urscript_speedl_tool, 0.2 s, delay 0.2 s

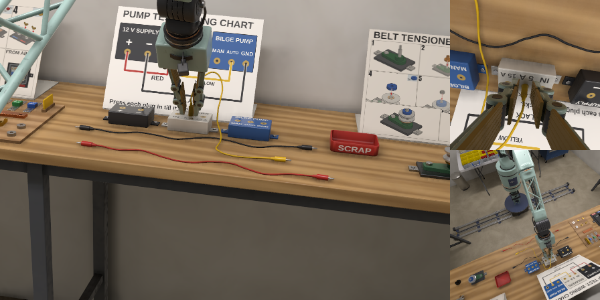R -57 513 1579, 7 86 50, -99 0 13, 23. Camera 586, 3 37 93, 100 -7 0

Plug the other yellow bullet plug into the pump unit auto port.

speedl(in_tool([0.029, -0.042, -0.105, 0.14, 0.35, -0.54]), a=5)
rq_move(222)
